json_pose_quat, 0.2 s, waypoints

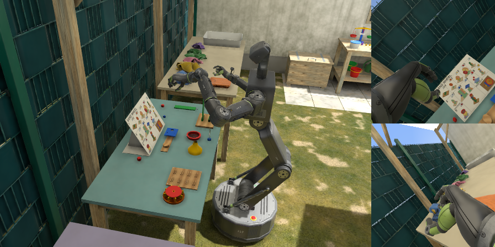R 424 -727 244, 99 10 -10, 13 -94 32, 36, tips 15 11 112, 15 82 113, 6 44 74, -10 40 66, -21 39 60. L 535 209 477, 46 -6 -88, -84 29 -46, 27, tips 15 -26 124, 24 -68 126, 6 -68 125, -9 -40 66, -21 -39 60. Base. Camera 81 1902 1282, 19 -83 -52, -97 -23 2
{"right": {"position": [0.424, -0.727, 0.244], "rotation": [0.074, 0.723, 0.157, 0.668], "gripper": 0.036, "thumb": [0.015, 0.011, 0.112], "index": [0.015, 0.082, 0.113], "middle": [0.006, 0.044, 0.074], "ring": [-0.010, 0.040, 0.066], "little": [-0.021, 0.039, 0.060]}, "left": {"position": [0.535, 0.209, 0.477], "rotation": [0.174, -0.571, 0.785, -0.166], "gripper": 0.027, "thumb": [0.015, -0.026, 0.124], "index": [0.024, -0.068, 0.126], "middle": [0.006, -0.068, 0.125], "ring": [-0.009, -0.040, 0.066], "little": [-0.021, -0.039, 0.060]}, "base": [0.000, 0.000, 0.000]}

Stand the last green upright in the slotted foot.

{"right": {"position": [0.507, -0.639, 0.244], "rotation": [-0.044, 0.706, 0.231, 0.668], "thumb": [0.015, 0.011, 0.113], "index": [0.015, 0.082, 0.114], "middle": [0.006, 0.044, 0.073]}, "left": {"rotation": [0.174, -0.567, 0.788, -0.164], "thumb": [0.015, -0.026, 0.125]}}
